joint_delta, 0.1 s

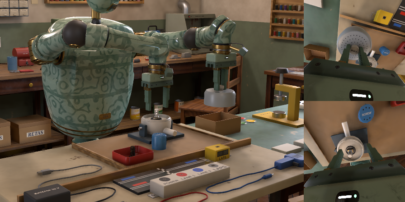R joints 118 11 -107 86 -100 93 -138, 507 -13 142, 0 0 -100, 2 -100 0, 72. L joints 108 12 -80 42 133 -129 77, 651 160 214, 0 0 -100, 1 -100 0, 25. Torso joints 268. Base. Camera 1870 -1165 533, -75 62 -21, 64 77 1

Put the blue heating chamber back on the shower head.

R487511474418503501395508 L500501500502501499501475 B500500500
